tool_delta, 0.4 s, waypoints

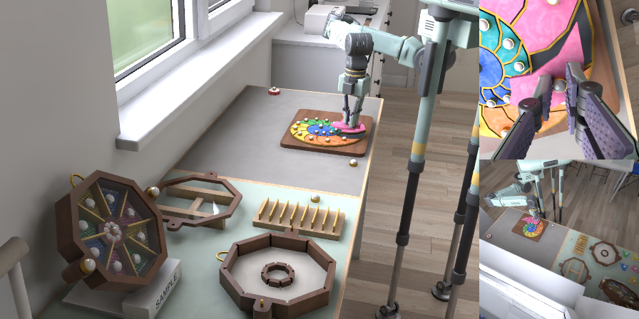R 355 676 1616, -1 100 0, 79 1 -61, 13. Base. Camera 756, 0 45 89, 100 0 0

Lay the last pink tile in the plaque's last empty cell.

R519515516499500487487 B500500500
